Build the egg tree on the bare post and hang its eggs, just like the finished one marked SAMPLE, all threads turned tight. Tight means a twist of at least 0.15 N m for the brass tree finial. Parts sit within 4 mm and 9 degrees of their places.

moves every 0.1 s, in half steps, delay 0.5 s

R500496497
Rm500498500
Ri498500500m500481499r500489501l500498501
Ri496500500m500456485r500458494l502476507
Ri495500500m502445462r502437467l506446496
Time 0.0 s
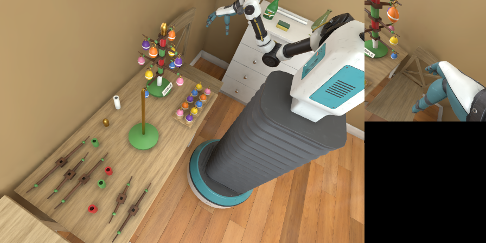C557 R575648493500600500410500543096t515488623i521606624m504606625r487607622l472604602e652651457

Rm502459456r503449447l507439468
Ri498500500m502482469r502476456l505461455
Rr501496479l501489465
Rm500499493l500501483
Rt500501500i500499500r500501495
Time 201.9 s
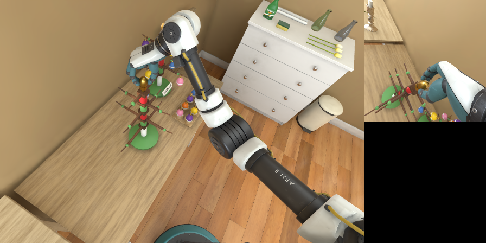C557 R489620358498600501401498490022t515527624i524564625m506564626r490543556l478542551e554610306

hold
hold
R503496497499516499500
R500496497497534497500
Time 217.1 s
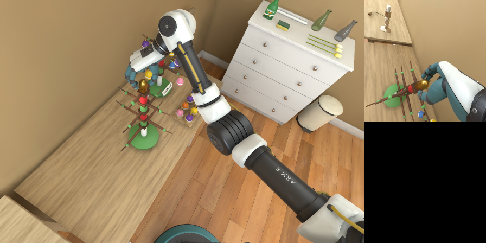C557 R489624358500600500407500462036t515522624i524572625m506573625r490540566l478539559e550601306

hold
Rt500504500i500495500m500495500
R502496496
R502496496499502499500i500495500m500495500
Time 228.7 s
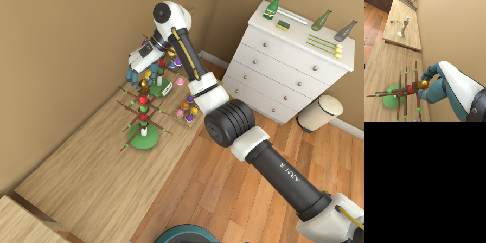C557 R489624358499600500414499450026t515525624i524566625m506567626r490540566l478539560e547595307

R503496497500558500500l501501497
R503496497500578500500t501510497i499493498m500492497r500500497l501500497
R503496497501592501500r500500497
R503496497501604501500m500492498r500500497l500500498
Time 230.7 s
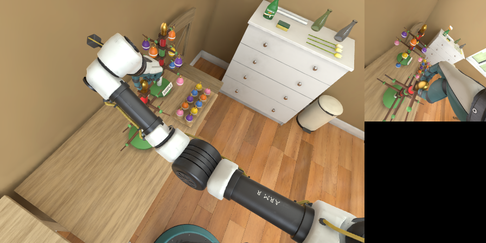C557 R489624358500600501554499584022t516527624i524563626m507565626r490543556l478541551e529608284

R502496496497492500500t500499500i500501500m500501500
R503496497500480500500t500497500i500502500m500502500
R504496496500464500500t499496500i500504500m500504500
R502498496500436500500t499493500i499508500m500507500r500498502l500499501
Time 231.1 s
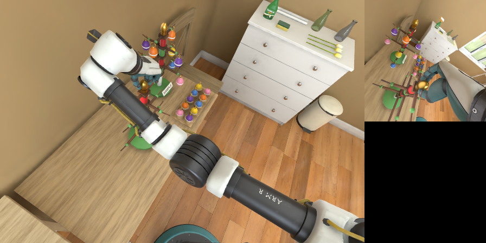C557 R490624358500600501563499577022t516527624i524563626m507565626r490543556l478541551e528604285

R502498496499412501500t499496500i499508500m500505500r500499504l500499503
R501498499500396500500t499498500i500505500r500497505l501498506
R501496499500388500500t500501500i500500499r500499506
R500496497500382500500t500501500r500500504l500500503
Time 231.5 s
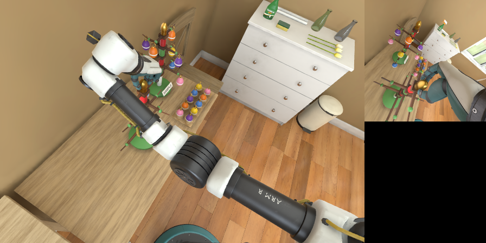C557 R490624358500600501553499585028t516524625i524566626m507568626r490543556l478541551e529608284

R500494497500382500500i500499500m500500499r500500504l500500503
R500494497501382501500r500500502l500500502
R502496496500380500500r500500502
R502496496499382501500l500500501
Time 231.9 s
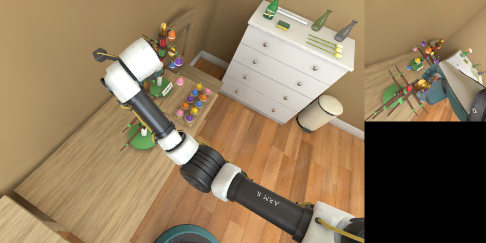C557 R490624358500600500487500599037t515520625i524573626m507573626r490540561l479539556e539621287

R500494497499382501500r500500501
R500494497499392501500
R500496494499406501500
R502496496499418501500
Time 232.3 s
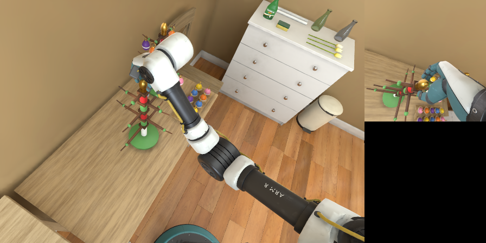C557 R490624358501600501418500558036t515521625i524572626m507573625r490540565l478539559e552623297

R502494496499432501500
R502494496500448500500
R502496496500468500500
R503496495
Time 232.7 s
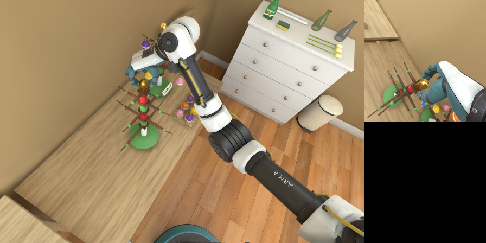C557 R490624358500600501400500494036t515521625i524572626m507573625r490540566l478539559e555614304

hold
hold
hold
Rt500505500i500494500m500495500
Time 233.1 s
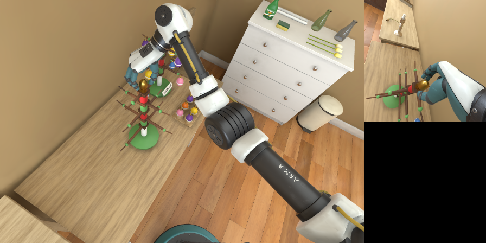C557 R490624358500600500412500452036t515521625i524572626m507573625r490540566l478539559e548598307

R500498494
R500498494500502500500t500505500i500494500
Rt500505500i500494500m500495500
R502496496500504500500t500505500i500494500
R502496496500504500500t500501500i500498500m499500500
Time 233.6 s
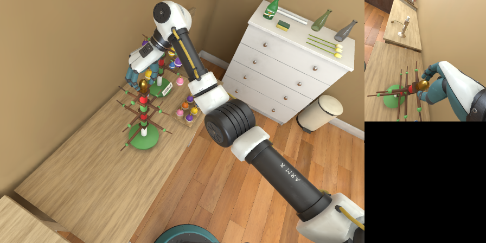C557 R490624358500600500414500449036t515521625i524572626m507572625r490540566l478539559e547595307

R502498496500508500500t500505498i499497499m499499499
R502498496501512501500t500510497i499496498m500497498r500500497l501500498
R502496496503524500500t501511497i499495498m500496498
R503496497501536499500t501508498m500497499r500500497l501501497
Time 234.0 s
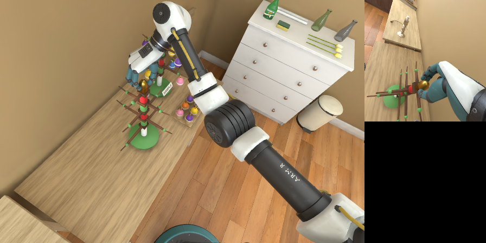C557 R489624358500600500413500450025t515526625i524566626m507567625r490540566l478539559e547595307

R503496497500558500500i499496499r500500497
R503496497500576500500l501500498
R502496496500592500500t501508498i499495499r500500497l500500498
R502496496500604500500t501509498i499494498m500495499r500500497l500500498
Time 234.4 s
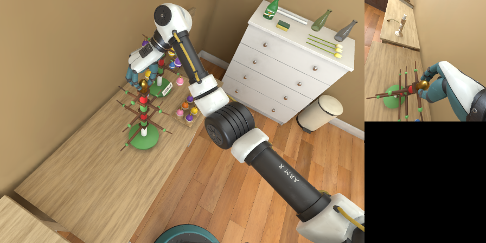C557 R489624358500600500411500455024t515527624i524564626m506567625r490540565l478539559e548598307

R500496497500612500500t501510498i499493498l500500498
R501496499500614500500m500494498r500501497l500501498
R503496497500616500500l500501498
R503496497501618499500l500501498
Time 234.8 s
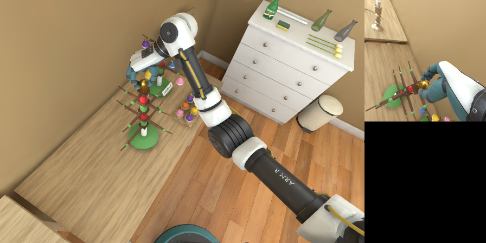C557 R489624358500600501400500490023t515528624i524565626m506567625r490540561l479540556e554611305

R503496497501616499500r499501499
R503496497501616499500
R504496496501614499500
R504496496500608497500r500501499l500501499
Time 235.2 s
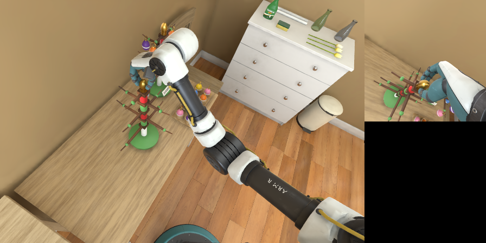C557 R489624358500600500427500569022t516528624i524565625m506567625r491541558l479540553e549624294

R504496496501598499500
R503496497501576499500
R503496495501552499500
R504496496500526500500
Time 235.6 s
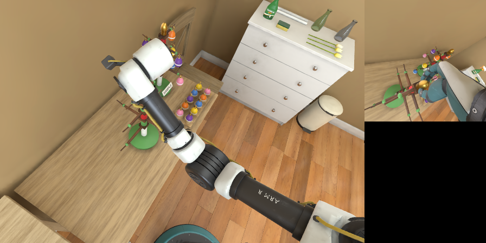C557 R489624358499600500500500600022t516528624i524565625m506567625r490542557l478541551e535618285

hold
hold
Rt500510497
R503496497500496500500t500505499i499497499m500498499
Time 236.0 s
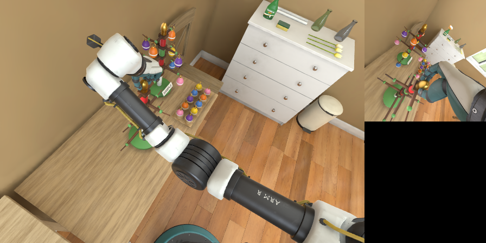C557 R489624358500600500554500584022t516528624i524564625m506567625r490543556l478542551e529607284

R502496496500492500500t500499500i500501500m500501500
R503496497500480500500t500498500i500503500m500503500
R503496497500464500500t500496500i500504500m500504500
R503496497499436501500t499494500i500506500m500505500r500499502l500499502
